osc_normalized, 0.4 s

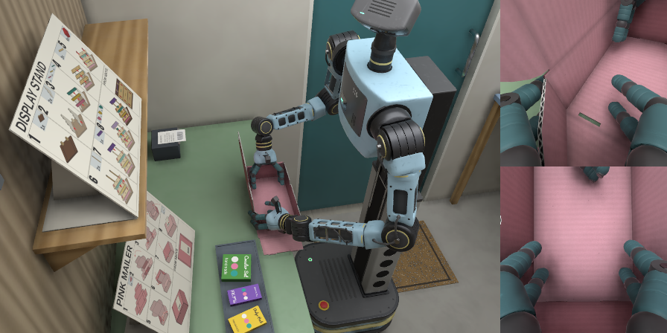R 358 -106 858, 0 47 -88, 100 0 0, 91, tips 19 -55 131, 19 53 132, -19 53 132, -19 -53 132. L 407 33 853, 48 -75 -45, -86 -50 -8, 61, tips 18 39 131, 19 -39 131, -19 -39 131, -19 39 131. Base. Camera 569 1006 2068, -9 -70 -70, -99 15 -2

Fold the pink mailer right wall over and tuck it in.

[0.005, -0.003, -0.093, 0.000, 0.000, 0.000, -0.72, 0.000, 0.000, 0.000, 0.000, 0.000, 0.000, 0.000, 0.000, 0.000, 0.000, 0.000, 0.000, -0.047, 0.093, 0.089, -0.002, 0.005, 0.017, -0.31, 0.000, 0.042, 0.000, 0.000, -0.043, 0.000, 0.000, -0.041, -0.001, 0.000, 0.048, -0.009, 0.000, 0.000, 0.000]
